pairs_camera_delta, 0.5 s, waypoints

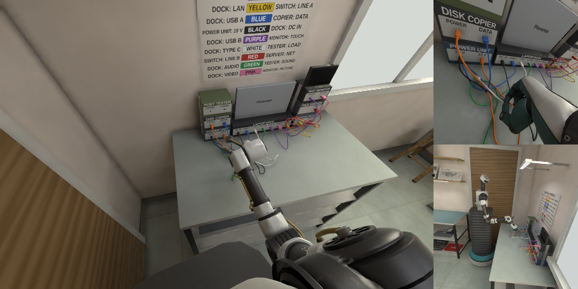R 116 58 822, -24 59 78, 38 -68 63, 0, tips 18 39 106, 19 50 107, 6 45 63, -10 42 56, -22 42 51. Base. Head -21 47. Camera 1498, 0 -68 -74

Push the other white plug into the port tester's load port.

position x=-10 y=-26 z=-15 rotation rx=-0.1 ry=+0.0 rz=+0.7 thumb thumb_x=+3 thumb_y=+20 thumb_z=-14 index index_x=+5 index_y=-19 index_z=-16 middle middle_x=+0 middle_y=+0 middle_z=+0 ring ring_x=+0 ring_y=+0 ring_z=+0 little little_x=+0 little_y=+0 little_z=+0 | base forward=+0 left=+0 turn_left=+0.0 | head pan=-0.1 tilt=+0.0
